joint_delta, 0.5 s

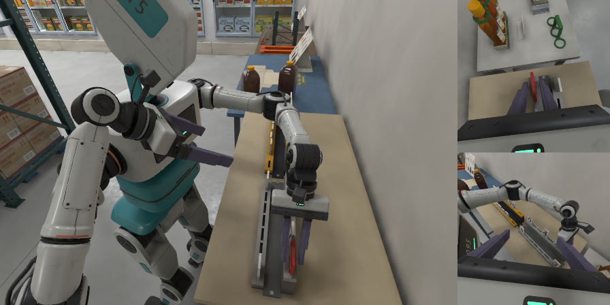R joints 89 47 -27 136 -74 89 39, 310 -67 384, 40 68 -61, 85 -53 -3, 128. L joints 91 8 -84 70 -86 69 -11, 547 -106 134, 13 -43 -89, -96 -29 0, 30. Torso joints 366. Base. Camera 575 -461 734, -38 68 -62, 89 46 -3

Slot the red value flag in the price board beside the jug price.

L500500500500500500500470 B500500500
